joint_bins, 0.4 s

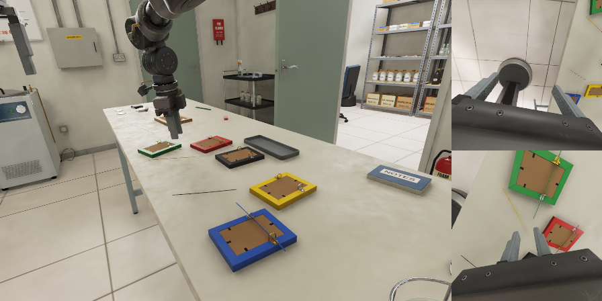R joints 92 28 -116 51 -70 10 -123, 662 -403 82, 6 -10 -99, 86 -51 10, 29. L joints 136 -17 -124 91 -39 42 -155, 449 -89 294, 0 0 -100, 0 -100 0, 110. Torso joints 796. Camera -53 -299 293, 87 -32 -37, -36 -93 -6

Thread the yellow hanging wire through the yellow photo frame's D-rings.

123 126 118 113 134 156 84 67 128 128 128 128 128 128 128 255 128
